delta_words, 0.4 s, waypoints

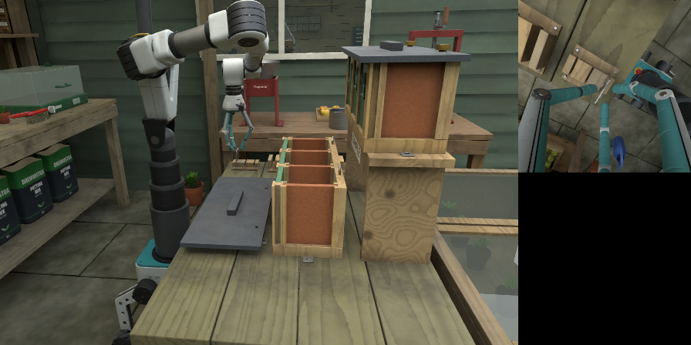R -100 417 1372, 0 100 0, -99 0 11, 28, tips 0 -20 200, 18 11 199, -18 10 200. Base. Camera 500, -1 36 93, 100 2 0

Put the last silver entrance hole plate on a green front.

R left 1 down 19 tipaway 0t500500500i500500501m500500500 B500500500
